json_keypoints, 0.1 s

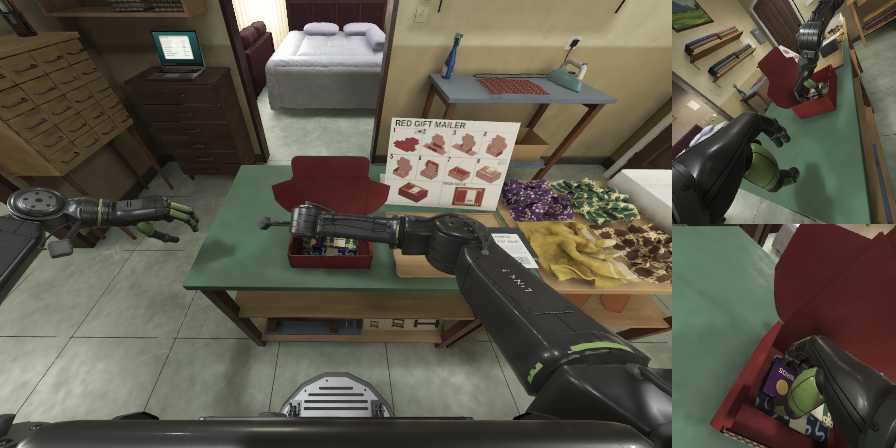R 527 81 843, 0 0 -100, 100 -2 0, 51, tips 15 12 124, 21 77 125, 4 78 125, -13 78 121, -28 90 109. L 457 387 961, 17 -28 -95, -48 81 -33, 40, tips 15 -19 125, 24 -74 125, 6 -75 125, -10 -40 66, -21 -39 60. Base. Head 0 49. Camera 101 3 1402, 66 0 -75, 0 -100 0
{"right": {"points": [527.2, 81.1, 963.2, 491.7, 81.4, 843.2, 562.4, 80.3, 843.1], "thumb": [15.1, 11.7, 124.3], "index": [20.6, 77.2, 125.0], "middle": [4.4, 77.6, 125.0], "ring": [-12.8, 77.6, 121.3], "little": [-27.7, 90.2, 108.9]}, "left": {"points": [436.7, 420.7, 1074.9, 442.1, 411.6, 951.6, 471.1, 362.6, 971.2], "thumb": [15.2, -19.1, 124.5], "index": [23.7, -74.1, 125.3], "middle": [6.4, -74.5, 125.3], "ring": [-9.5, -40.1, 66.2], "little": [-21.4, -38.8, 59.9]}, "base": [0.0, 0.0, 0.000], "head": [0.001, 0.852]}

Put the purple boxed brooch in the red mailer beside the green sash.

{"right": {"points": [526.7, 81.3, 956.8, 498.7, 81.7, 836.9, 554.5, 80.8, 836.8], "thumb": [14.1, 23.7, 123.3], "index": [20.6, 71.0, 124.3], "middle": [4.5, 74.6, 124.3], "ring": [-12.5, 76.3, 121.8], "little": [-27.5, 90.3, 109.0]}, "left": {"points": [436.8, 420.5, 1074.7, 442.1, 411.4, 951.4, 471.1, 362.2, 971.1], "thumb": [15.3, -18.8, 124.6], "index": [23.7, -74.3, 125.3], "middle": [6.4, -74.2, 125.8], "ring": [-9.5, -40.1, 66.3], "little": [-21.2, -39.6, 59.5]}}
